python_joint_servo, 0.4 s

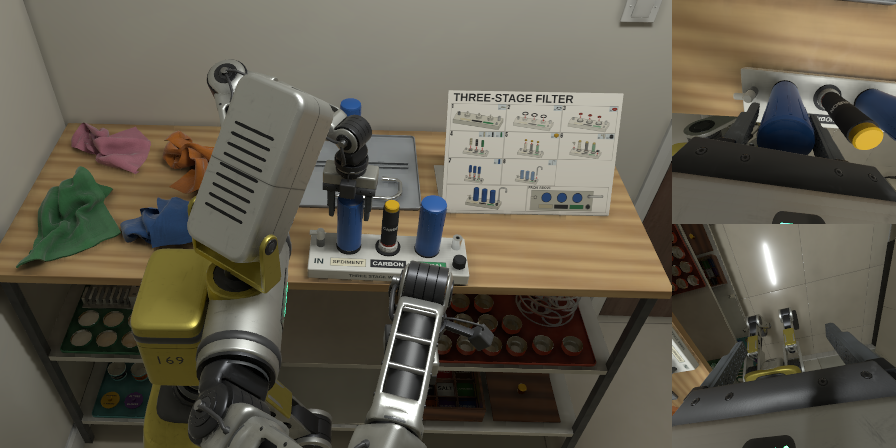R joints 132 44 -94 117 -52 98 -105, 309 -143 1112, 0 0 -100, 0 -100 0, 110. L joints 46 118 -35 141 -67 84 112, 222 356 989, 0 0 -100, 99 -17 0, 66. Torso joints 365. Base. Camera 196 -675 1938, 0 72 -69, 100 1 1
right.servo_j([2.298, 0.765, -1.645, 2.050, -0.904, 1.708, -1.829])
right.gripper.move(0.110)
left.servo_j([0.799, 2.067, -0.607, 2.465, -1.163, 1.464, 1.946])
left.gripper.move(0.066)
torso.move(0.365)
base.move(0.000, 0.000, 0.000)

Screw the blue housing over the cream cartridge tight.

right.servo_j([2.299, 0.765, -1.644, 2.051, -0.903, 1.708, -1.828])
left.servo_j([0.801, 2.068, -0.609, 2.466, -1.163, 1.463, 1.947])
left.gripper.move(0.051)
